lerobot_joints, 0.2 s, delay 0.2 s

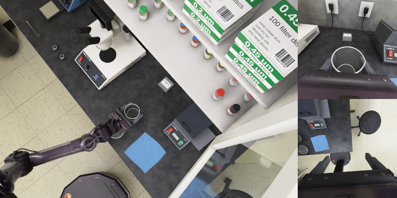R joints 128 32 -129 89 -74 32 140, 540 -225 366, 0 0 -100, 0 -100 0, 110. L joints 0 21 -24 85 15 -21 25, 610 235 75, 89 4 -45, 4 -100 0, 72. Torso joints 945. Camera 489 -17 1400, 16 18 -97, 77 -64 0
{"right_j1.pos": 128.3, "right_j2.pos": 32.4, "right_j3.pos": -129.4, "right_j4.pos": 89.1, "right_j5.pos": -73.9, "right_j6.pos": 31.7, "right_j7.pos": 140.2, "right_grip.pos": 100, "left_j1.pos": -0.1, "left_j2.pos": 21.0, "left_j3.pos": -23.7, "left_j4.pos": 85.3, "left_j5.pos": 15.4, "left_j6.pos": -21.0, "left_j7.pos": 24.6, "left_grip.pos": 65, "t1.pos": 944.6}

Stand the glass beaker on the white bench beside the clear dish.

{"right_j1.pos": 128.3, "right_j2.pos": 32.4, "right_j3.pos": -129.4, "right_j4.pos": 89.1, "right_j5.pos": -73.9, "right_j6.pos": 31.7, "right_j7.pos": 140.1, "right_grip.pos": 100, "left_j1.pos": 0.1, "left_j2.pos": 20.7, "left_j3.pos": -23.9, "left_j4.pos": 83.7, "left_j5.pos": 15.3, "left_j6.pos": -19.8, "left_j7.pos": 24.7, "left_grip.pos": 60, "t1.pos": 944.6}
